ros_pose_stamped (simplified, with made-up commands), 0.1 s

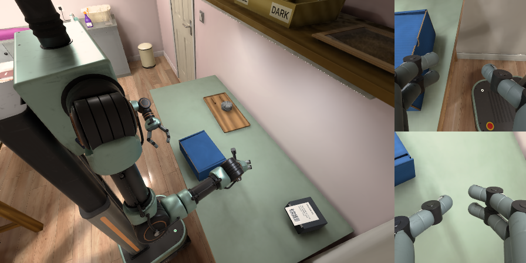R 510 -256 151, 59 28 -76, 74 -55 38, 18, tips 0 -18 144, 12 17 146, -12 17 146. L 268 98 141, -3 -87 -50, -98 12 -14, 49, tips 0 34 145, 12 -32 147, -12 -33 147. Base. Camera 76 -565 925, 37 58 -73, 83 -55 -2
right_pose: {position: {x: 0.5097, y: -0.2555, z: 0.1507}, orientation: {x: 0.810, y: 0.471, z: 0.346, w: 0.030}}
right_gripper: {position: 0.0175}
right_thumb: {thumb_x: 0.0000, thumb_y: -0.0176, thumb_z: 0.1440}
right_index: {index_x: 0.0115, index_y: 0.0173, index_z: 0.1457}
right_middle: {middle_x: -0.0115, middle_y: 0.0167, middle_z: 0.1457}
left_pose: {position: {x: 0.2676, y: 0.0981, z: 0.1415}, orientation: {x: 0.548, y: -0.669, z: 0.377, w: 0.332}}
left_gripper: {position: 0.0494}
left_thumb: {thumb_x: 0.0000, thumb_y: 0.0340, thumb_z: 0.1455}
left_index: {index_x: 0.0115, index_y: -0.0324, index_z: 0.1467}
left_middle: {middle_x: -0.0115, middle_y: -0.0326, middle_z: 0.1468}
base: {forward: 0.0000, left: 0.0000, turn_left: 0.000}

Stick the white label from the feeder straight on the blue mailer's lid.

right_pose: {position: {x: 0.5055, y: -0.3199, z: 0.1450}, orientation: {x: 0.807, y: 0.481, z: 0.320, w: 0.123}}
right_gripper: {position: 0.0242}
right_thumb: {thumb_x: 0.0000, thumb_y: -0.0215, thumb_z: 0.1460}
right_index: {index_x: 0.0115, index_y: 0.0197, index_z: 0.1466}
right_middle: {middle_x: -0.0115, middle_y: 0.0202, middle_z: 0.1466}
left_pose: {position: {x: 0.2677, y: 0.0979, z: 0.1414}, orientation: {x: 0.548, y: -0.669, z: 0.377, w: 0.331}}
left_gripper: {position: 0.0499}
left_thumb: {thumb_x: 0.0000, thumb_y: 0.0341, thumb_z: 0.1452}
left_index: {index_x: 0.0115, index_y: -0.0326, index_z: 0.1465}
left_middle: {middle_x: -0.0115, middle_y: -0.0324, middle_z: 0.1466}
base: {forward: 0.0001, left: 0.0000, turn_left: 0.000}
